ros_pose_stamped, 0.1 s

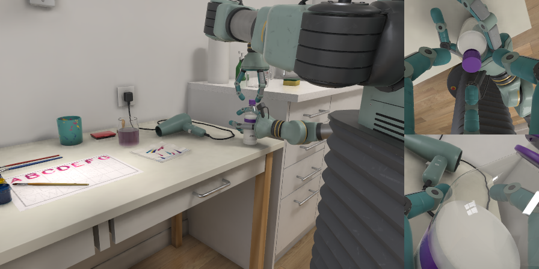R 683 259 72, 63 78 0, 78 -63 0, 48, tips 0 -34 146, 27 16 146, -27 16 146. L 630 216 172, 0 0 -100, 71 -70 -1, 54, tips 0 35 146, 30 -18 147, -30 -17 146. Camera -363 404 309, 96 -1 -27, -1 -100 1
right_pose: {position: {x: 0.6825, y: 0.2586, z: 0.0717}, orientation: {x: -0.637, y: -0.304, z: -0.640, w: 0.304}}
right_gripper: {position: 0.0483}
right_thumb: {thumb_x: 0.0000, thumb_y: -0.0335, thumb_z: 0.1462}
right_index: {index_x: 0.0274, index_y: 0.0159, index_z: 0.1463}
right_middle: {middle_x: -0.0270, middle_y: 0.0158, middle_z: 0.1460}
left_pose: {position: {x: 0.6300, y: 0.2156, z: 0.1721}, orientation: {x: -0.922, y: -0.387, z: 0.002, w: 0.002}}
left_gripper: {position: 0.0543}
left_thumb: {thumb_x: 0.0000, thumb_y: 0.0354, thumb_z: 0.1463}
left_index: {index_x: 0.0304, index_y: -0.0176, index_z: 0.1466}
left_middle: {middle_x: -0.0303, middle_y: -0.0174, middle_z: 0.1464}

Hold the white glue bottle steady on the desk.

right_pose: {position: {x: 0.6838, y: 0.2592, z: 0.0716}, orientation: {x: -0.638, y: -0.304, z: -0.639, w: 0.303}}
right_gripper: {position: 0.0281}
right_thumb: {thumb_x: 0.0000, thumb_y: -0.0222, thumb_z: 0.1467}
right_index: {index_x: 0.0171, index_y: 0.0100, index_z: 0.1466}
right_middle: {middle_x: -0.0174, middle_y: 0.0101, middle_z: 0.1463}
left_pose: {position: {x: 0.6314, y: 0.2152, z: 0.1742}, orientation: {x: -0.986, y: -0.166, z: 0.001, w: 0.000}}
left_gripper: {position: 0.0542}
left_thumb: {thumb_x: 0.0000, thumb_y: 0.0346, thumb_z: 0.1461}
left_index: {index_x: 0.0310, index_y: -0.0181, index_z: 0.1464}
left_middle: {middle_x: -0.0308, middle_y: -0.0181, middle_z: 0.1463}
